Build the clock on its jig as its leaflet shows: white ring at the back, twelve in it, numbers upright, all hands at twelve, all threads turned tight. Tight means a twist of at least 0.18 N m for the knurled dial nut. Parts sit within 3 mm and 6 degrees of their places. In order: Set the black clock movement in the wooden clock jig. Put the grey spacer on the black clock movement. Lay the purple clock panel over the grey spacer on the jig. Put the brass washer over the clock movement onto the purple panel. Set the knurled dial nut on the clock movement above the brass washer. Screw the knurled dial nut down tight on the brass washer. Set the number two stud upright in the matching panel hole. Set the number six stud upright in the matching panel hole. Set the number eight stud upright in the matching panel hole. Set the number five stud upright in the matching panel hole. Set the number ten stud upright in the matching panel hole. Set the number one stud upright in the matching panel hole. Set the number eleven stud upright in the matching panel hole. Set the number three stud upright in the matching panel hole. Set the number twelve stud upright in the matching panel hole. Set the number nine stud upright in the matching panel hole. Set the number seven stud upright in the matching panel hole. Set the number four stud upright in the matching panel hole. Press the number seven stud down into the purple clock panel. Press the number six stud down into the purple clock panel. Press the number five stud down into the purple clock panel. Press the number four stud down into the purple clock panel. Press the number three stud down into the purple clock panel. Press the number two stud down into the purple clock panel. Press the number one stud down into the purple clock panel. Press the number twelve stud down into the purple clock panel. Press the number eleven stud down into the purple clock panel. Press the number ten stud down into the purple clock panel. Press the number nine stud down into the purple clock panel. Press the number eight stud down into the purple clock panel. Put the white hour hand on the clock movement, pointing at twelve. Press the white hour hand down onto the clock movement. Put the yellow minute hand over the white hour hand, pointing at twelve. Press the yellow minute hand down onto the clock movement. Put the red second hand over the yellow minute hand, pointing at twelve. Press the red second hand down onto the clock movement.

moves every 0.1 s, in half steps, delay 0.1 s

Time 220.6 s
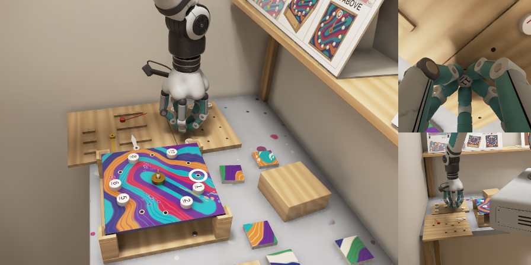C536 R497618419500600500598500520016t500484646i517495645m510513646r491513646l485495646e447480372

R505442438
R506454408500504500500
R507470386500506500500
R508476380498506499500
R507478386497506501500
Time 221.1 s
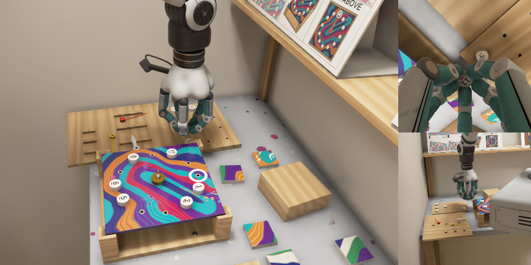C536 R499606397500600501599500516016t500484646i517495645m510513646r491513646l485495646e445467360

R507486401499506502500
R504496420500504500500
R502508450498502499500
R501514474i497500498
R500510491
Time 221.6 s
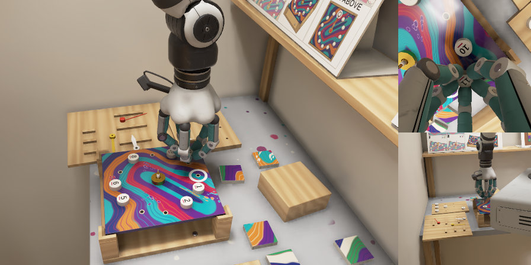C536 R500606377500600500599500513016t500484646i517495645m510513646r491513646l485495646e445461348

R499502497
hold
hold
R498502499500504500500
R500508500500508500500
R500510500
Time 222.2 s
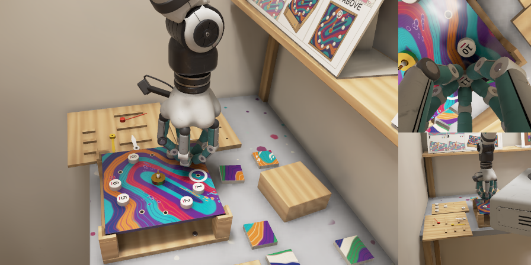C536 R500607376500600500599500512016t500484646i516495644m510513646r491513646l485495646e446462348

R498508499
hold
R497500496
hold
hold
hold
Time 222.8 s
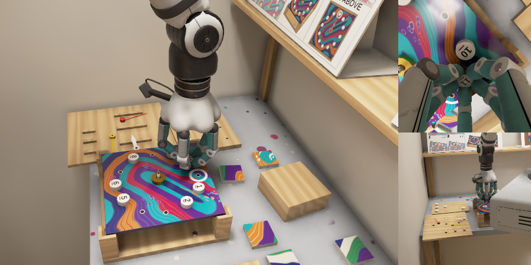C536 R500609376500600500600500509016t500484646i516495644m510513646r491513646l485495646e447463349

hold
R498500499
hold
R496500498
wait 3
Rt500502499i498500499m499498499r501498499l502500499
Rt500501500i499500500m500499500r500499500l501500500
Rt500499500i501500500m500501500r500501500l499500500
Rm500501500r499501500
Rt500499500i501499500m501501500l499500500
Rt500498500i502499500r499501500l498499500
Rt500494500i505498500m504504500r497504500l495498500
Rt500493500i506498501m504506500r496505500l494498500
Rt500493500m505506500
